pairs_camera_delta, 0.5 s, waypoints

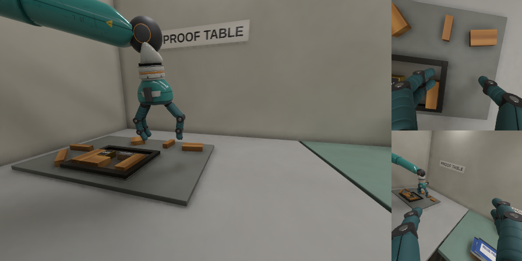R 338 -148 -125, -22 -15 96, 92 -37 15, 126, tips 0 -75 146, 12 74 147, -12 74 147. L -95 10 414, 6 91 41, 98 2 -19, 82, tips 0 50 146, 12 -49 147, -12 -49 147. Base. Head 46 13. Camera 1095, 0 -97 -23

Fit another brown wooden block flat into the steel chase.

R: position x=+0 y=+0 z=+0 | L: position x=+67 y=-8 z=+52 rotation rx=+7.7 ry=-2.6 rz=-6.0 grip=+1 thumb thumb_x=+0 thumb_y=+1 thumb_z=+0 index index_x=+0 index_y=-1 index_z=+0 middle middle_x=+0 middle_y=-1 middle_z=+0 | base forward=+0 left=+0 turn_left=+0.0
